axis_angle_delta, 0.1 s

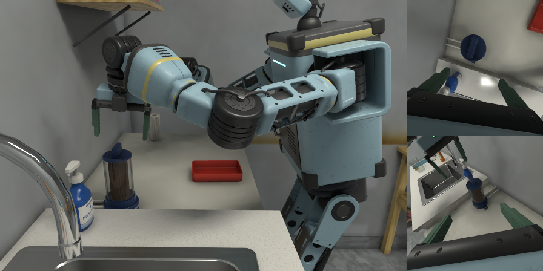R 500 0 1116, 37 75 -55, 87 -48 -7, 110. L 569 252 1111, 12 -13 -98, -99 -7 -11, 110. Base. Camera 366 1025 1369, -1 -95 -32, -100 1 1

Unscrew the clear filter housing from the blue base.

right position: 1.0 1.2 -1.2; rotation: -0.78 -0.12 -0.62 4.0
left position: 2.2 -4.1 -1.0; rotation: 0.47 0.33 -0.82 8.6
